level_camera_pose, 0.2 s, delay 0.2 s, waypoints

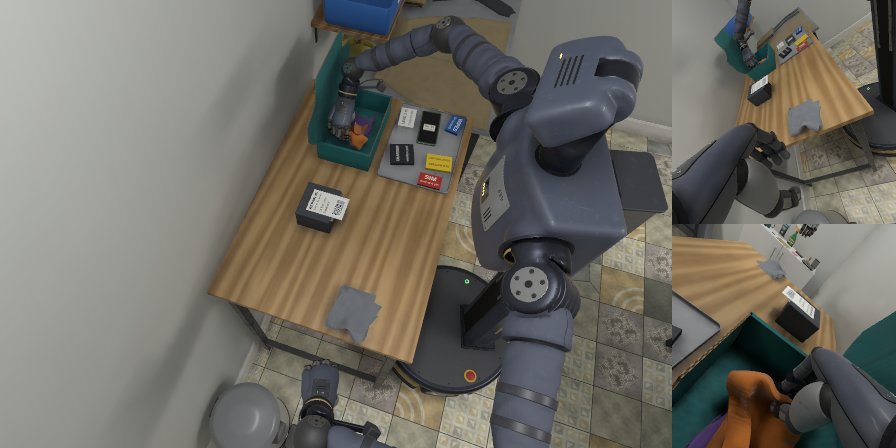R 14 1161 931, -2 100 -7, -33 -8 -94, 0, tips 16 32 124, 23 47 124, 3 47 126, -12 47 122, -27 49 110. L -28 1024 120, -1 100 0, -8 0 -100, 38, tips 15 -20 125, 21 -73 125, 4 -73 126, -13 -73 121, -28 -76 109. Base. Camera 1217, -1 89 46, 100 1 0
R503790483498600493467492406000t500500500i500500500m500500500r500500500l500500500 L493756280499600500492500400038t500500500i500500500m500500500r500500500l500500500 B500500500

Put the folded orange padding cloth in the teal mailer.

R503794479496599489467489406000t502523492i497488495m502494497l500501500 L493756280499600500492500400039
